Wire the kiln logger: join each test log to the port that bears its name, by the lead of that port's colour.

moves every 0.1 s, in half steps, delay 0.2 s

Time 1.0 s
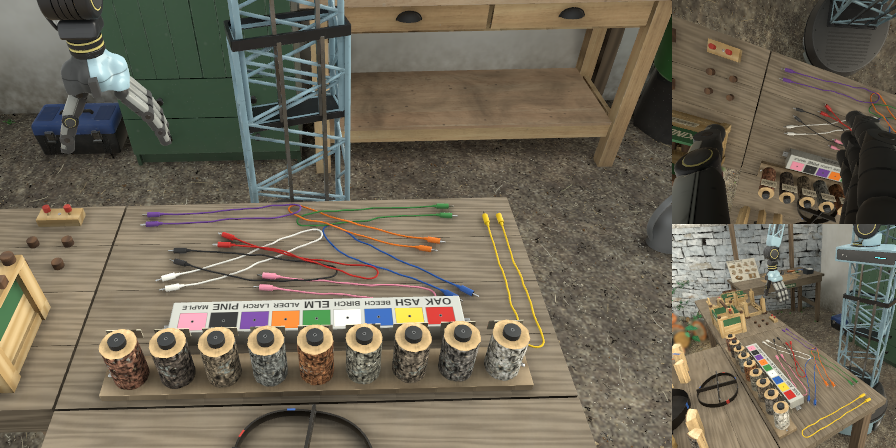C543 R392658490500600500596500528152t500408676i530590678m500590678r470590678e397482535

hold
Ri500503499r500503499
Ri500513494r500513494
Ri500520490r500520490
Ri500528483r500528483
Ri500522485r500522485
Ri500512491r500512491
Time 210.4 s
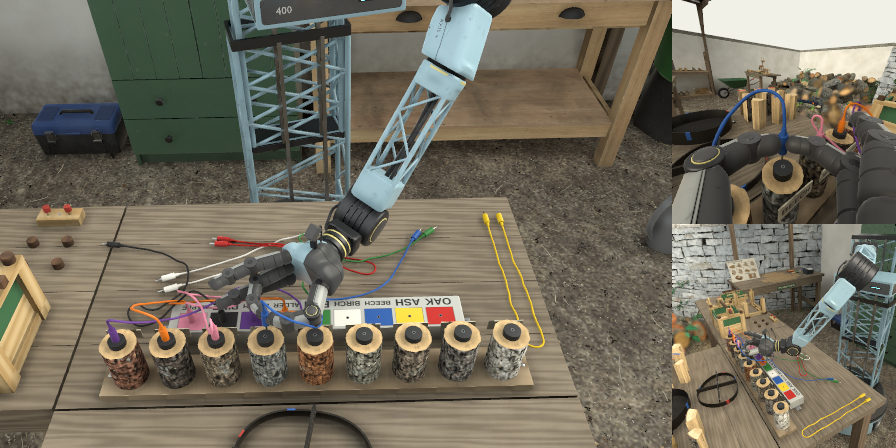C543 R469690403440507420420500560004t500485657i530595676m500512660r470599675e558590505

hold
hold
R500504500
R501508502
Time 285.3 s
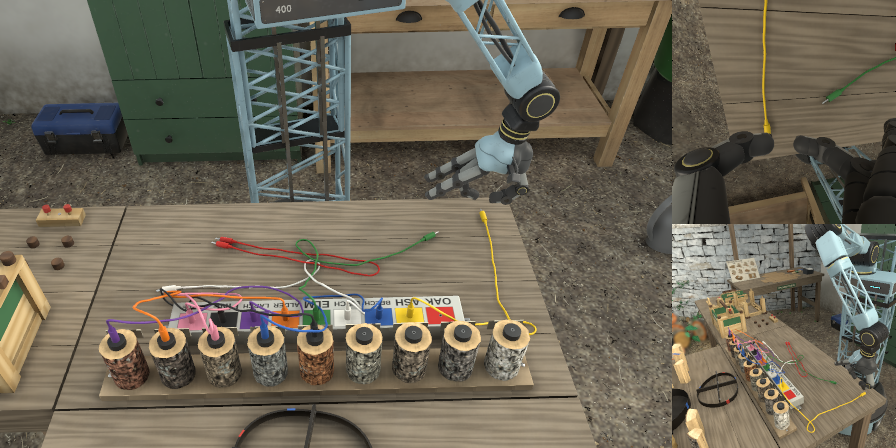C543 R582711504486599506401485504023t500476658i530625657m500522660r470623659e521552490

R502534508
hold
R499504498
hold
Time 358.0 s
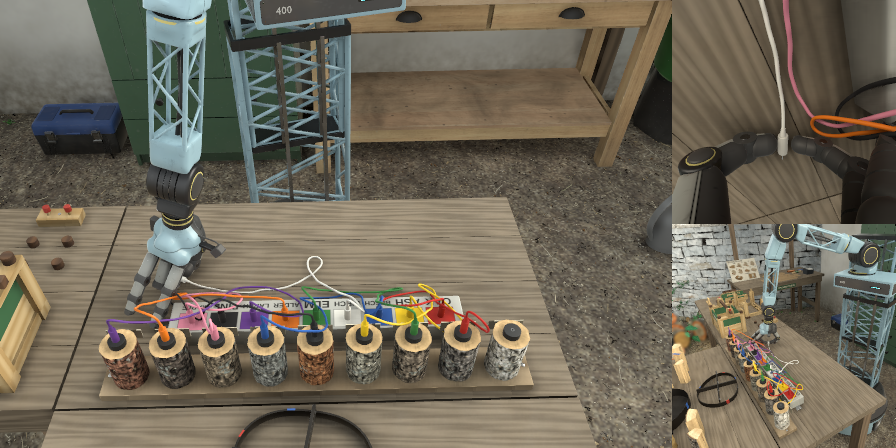C543 R415732461484599499458493409016t500480657i530624658m500519660r470624657e449552484

Ri500504495
Ri500504495
Ri500505494
Rt500502500i500503497m500498500
R500502500t500505500i500502498m500495500
hold
R500502500i500502498m500495500
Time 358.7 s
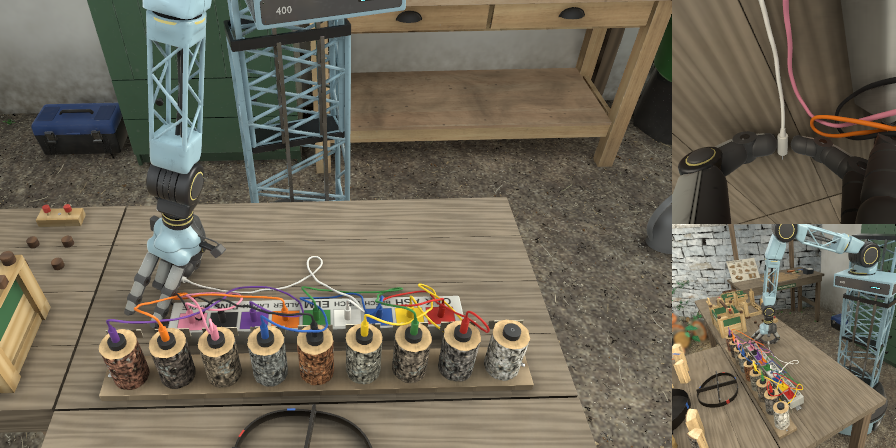C543 R415732461484599499458493409016t500480657i530623658m500518660r470624657e449552484

Rt500500501m500495500
Rt500503498i500501499m500493496r500499501
Rt500511494i500499501m500480488r500495505
Rt500519488i500495504m500471478r500493506
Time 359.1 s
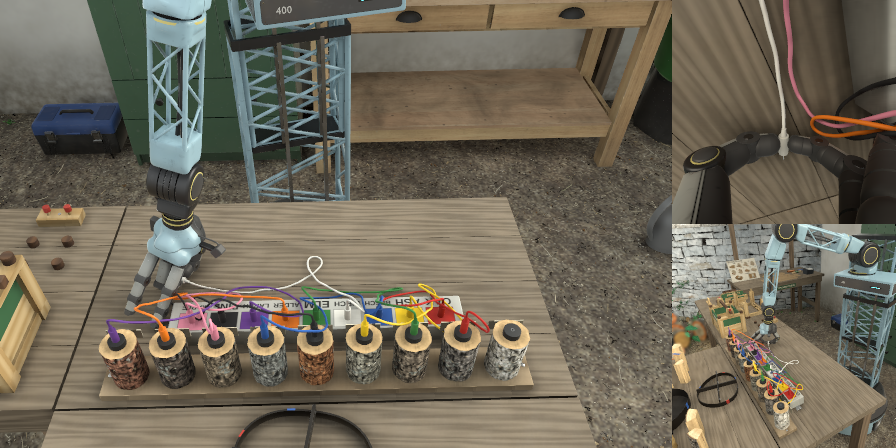C543 R415732461484599499458493409008t500483657i530622659m500514660r470624657e449552484

Rt500520488i500492506m500470478r500492506
Ri500491507r500492506
Ri500492506r500492506
Rt500519488i500492505m500469478r500492505
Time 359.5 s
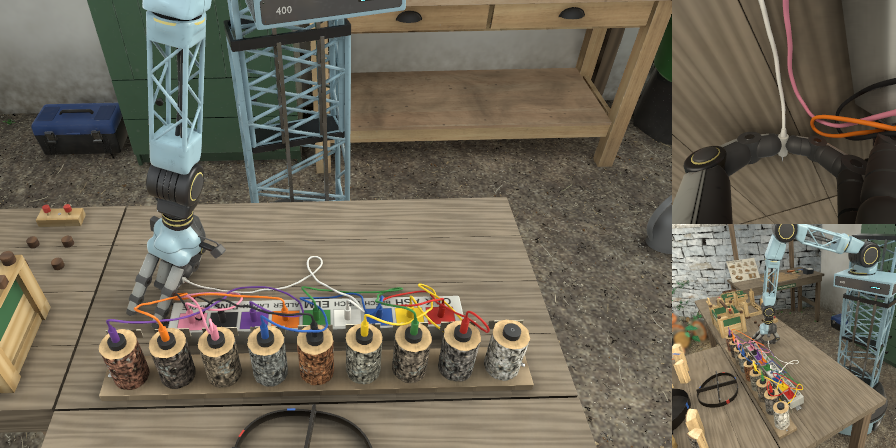C543 R415732461485599499458493409004t500485657i530617664m500512659r470618663e449553484

Ri500495503m500469477r500492505
Ri500495503r500492505
Rt500520487i500492505m500468477r500492505
R497500505r500492505
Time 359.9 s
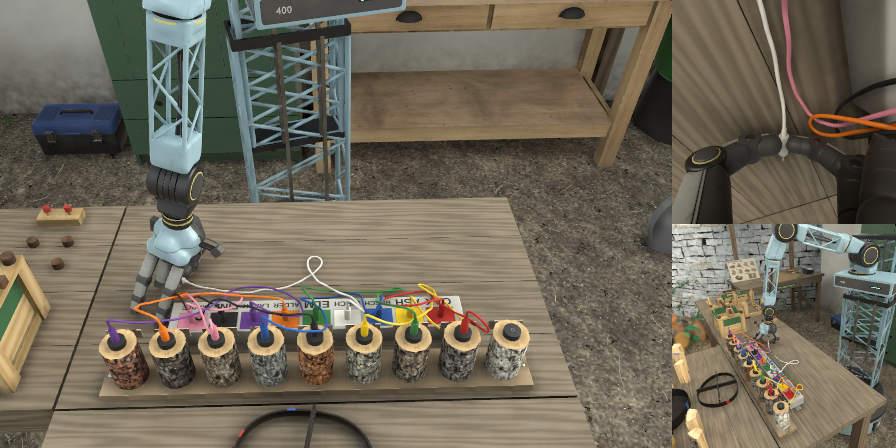C543 R415732461484599499458492409004t500485657i530611668m500512660r470608669e449552484

R491490513
R480472525i500492505m500468476
R466444539
R461416545498502501500
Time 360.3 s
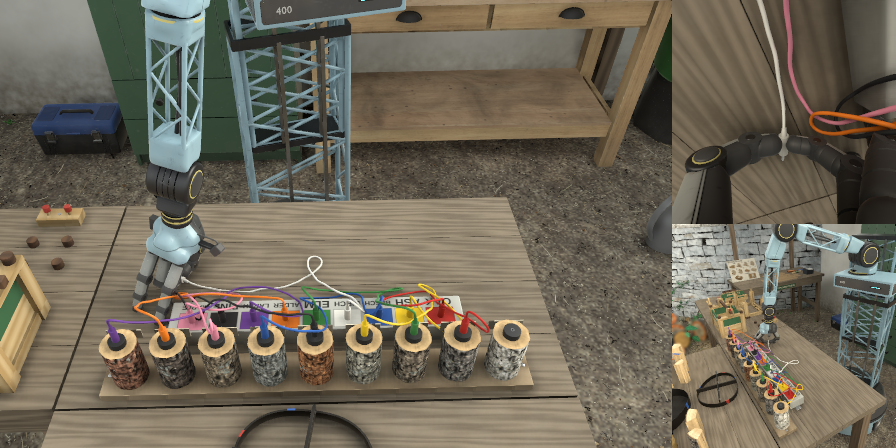C543 R414731462484599498458492409003t500485657i530607670m500512660r470599675e448551485

R474392533495508504500
R492376515491512505500
R515370500485518506500
R527374494482524509500
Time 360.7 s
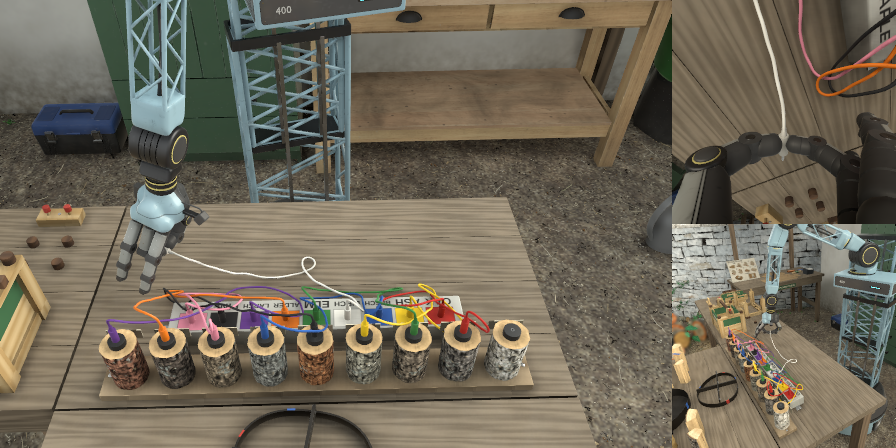C543 R407715470483599497457490411003t500485657i530602674m500512660r470598675e444535493

R548398486480524510500
R567426479478524509500
R576446474475526507500
R587460470473526508500e609476516
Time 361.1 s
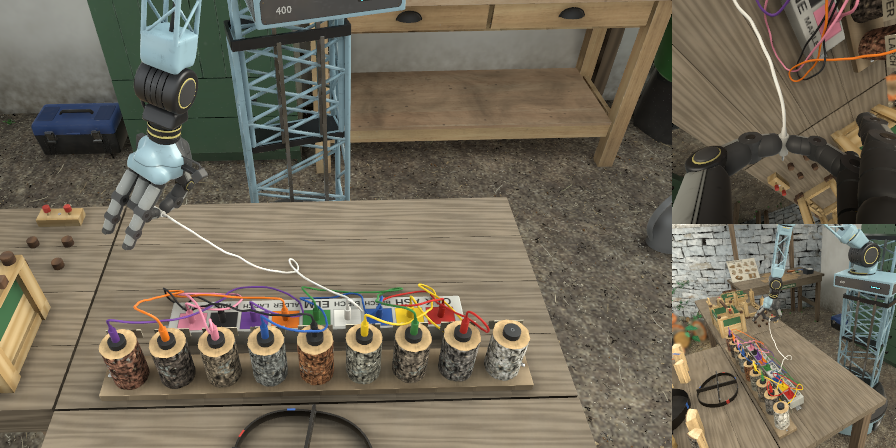C543 R413689469476596487445475420003t500485657i530602674m500512660r470598675e459513504

R597472470471526508500e600486515
R611478466467530508500e604494513
R620482463464532506500
R620488463464528504500
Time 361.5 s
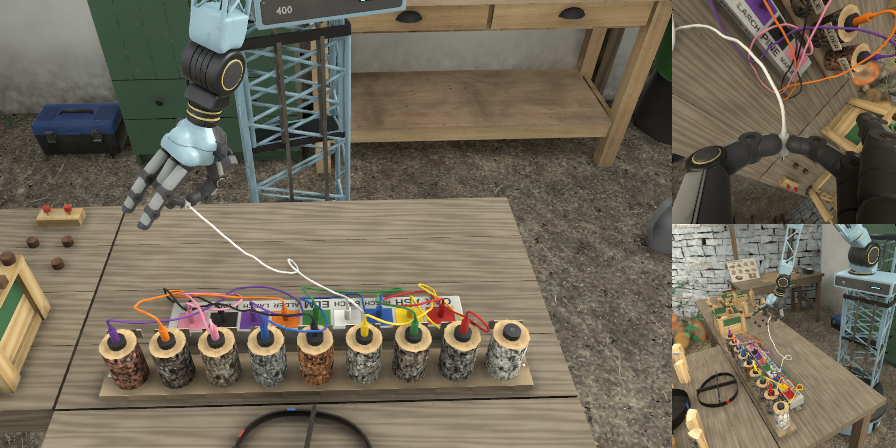C543 R429680463468591474433459438003t500485657i530602674m500512660r470598675e480508508

R620494461461528503500
R624496460459528502500
R631498458458526500500
R631500457458526498500
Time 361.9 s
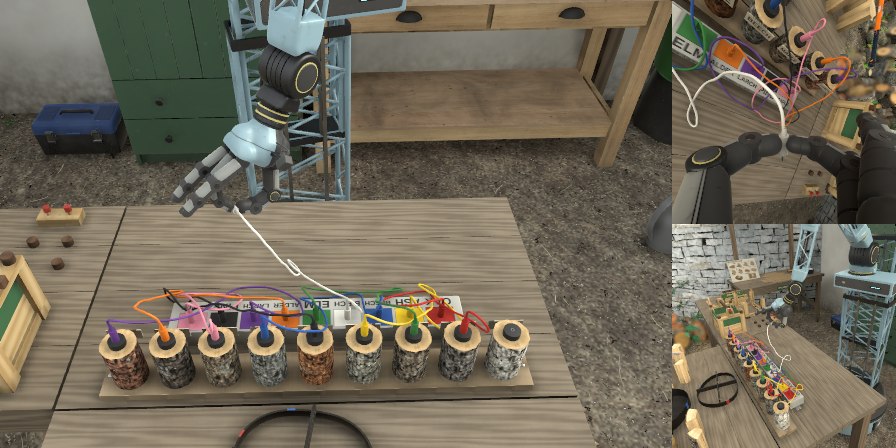C543 R454676454458581459424444468003t500485657i530602674m500512660r470598675e503510510

R627502457455524496500
R628504459453522495500
R628504459452520493500
R628504459452518493500
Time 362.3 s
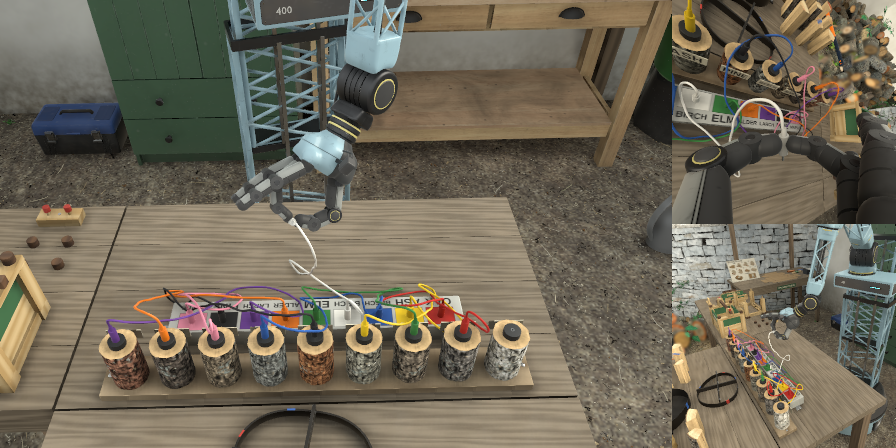C543 R482676445449566445420441503003t500486657i530602674m500512660r470598675e525518512

R627504457452516491500
R627504457451514489500
R627504457451510489500
R625506457451508489500
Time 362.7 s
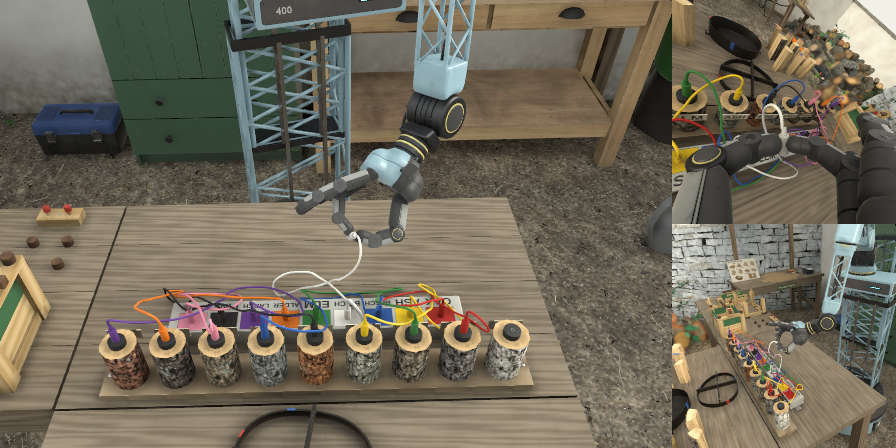C543 R509676436443547433419452534004t500485657i530602674m500512660r470598675e543532513

R627508457453506489500
R627508457455504488500
R627508457457502490500
R626512455464500490500
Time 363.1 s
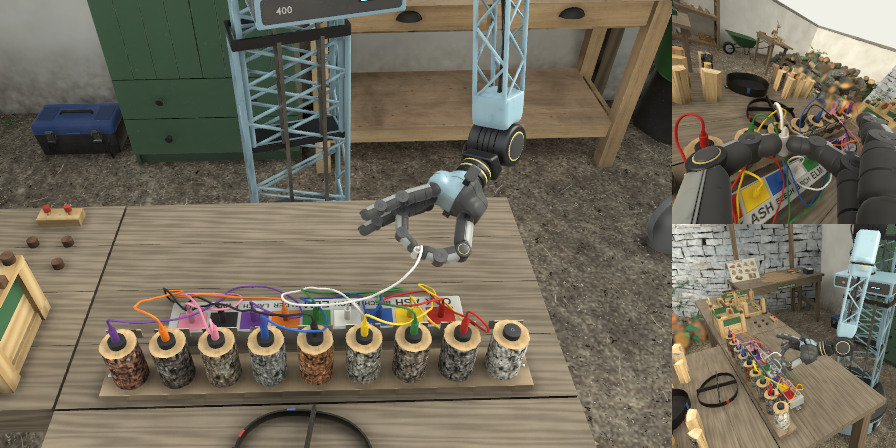C543 R537677426440527424420475554004t500485657i530602674m500512660r470598675e559550516

R623516452472498491500e541602513
R608526448482498495500e529604508
R579544442489498499500
R544554443496496499500
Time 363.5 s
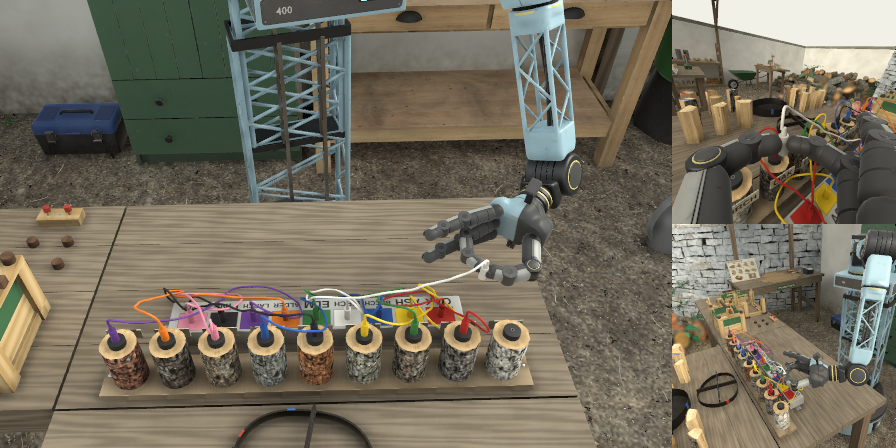C543 R564679417440511421420496560004t500485657i530602674m500512660r470598675e569572518

R510546457
R493528475
R491512490
hold
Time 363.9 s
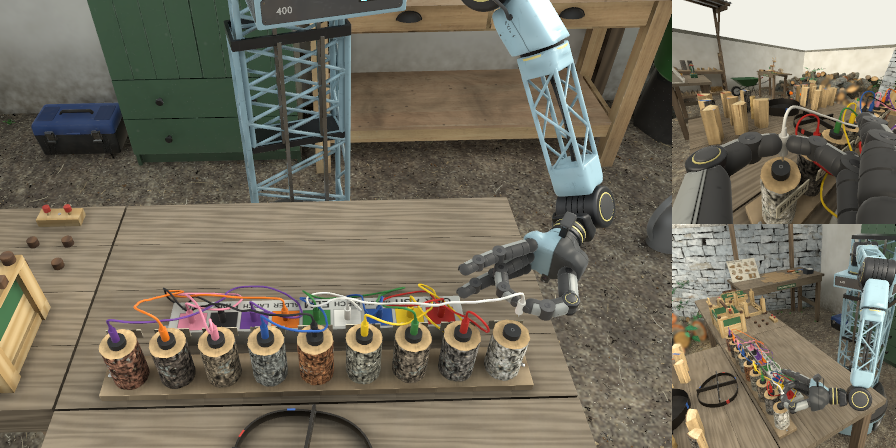C543 R576689406440508421420500561004t500485657i530602674m500512660r470598675e570593516

R499500498
hold
hold
R498500501
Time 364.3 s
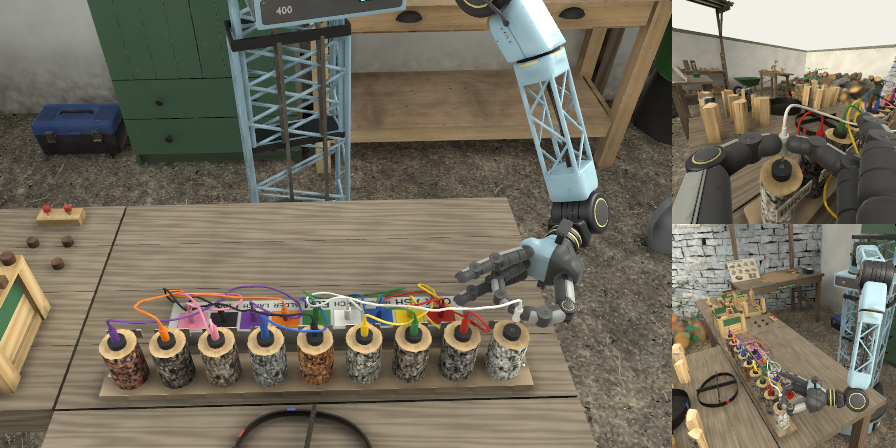C543 R575690405441508420420500559004t500485657i530602674m500512660r470598675e569594516

hold
hold
R500500500498500501500
R502502501497500503500
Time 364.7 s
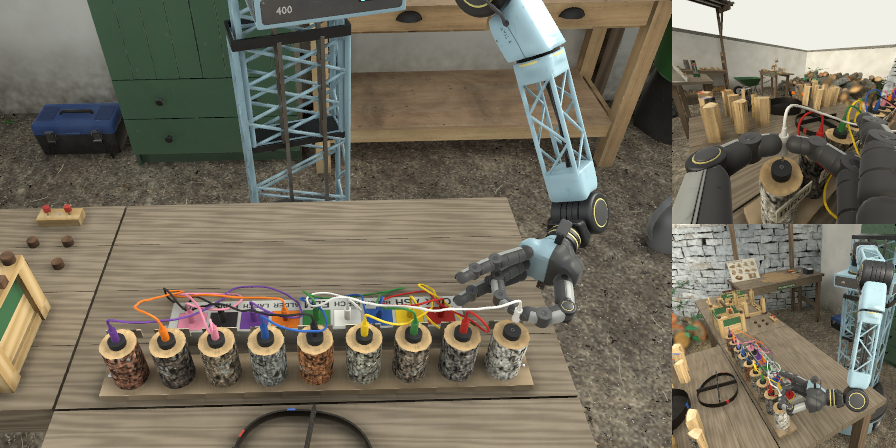C543 R574690405441508420419500559004t500485657i530602674m500512660r470598675e569594516

R503504503493500506500
R503504503492500507500
R502504501493500504500
R500506500495500504500
